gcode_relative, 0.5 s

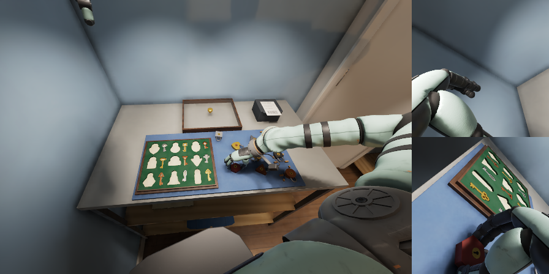R 344 -276 25, 0 0 -100, 45 89 0, 36, tips 13 13 105, 20 62 105, 5 62 106. L 480 27 515, 13 15 -98, -98 -10 -15, 81, tips 13 10 103, 18 -89 104, 3 -90 105. Base. Head -22 45. Camera 109 -33 564, 60 -27 -75, -38 -93 3

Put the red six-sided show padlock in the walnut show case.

T1 G91 G1 X0.5 Y0.9 Z12.9 A0.0 B0.0 C0.0 S18.9
T1 M100 (thumb) 0.1 8.1 -2.0
T1 M100 (index) 0.1 -5.8 -0.7
T1 M100 (middle) 0.0 -5.6 -1.8
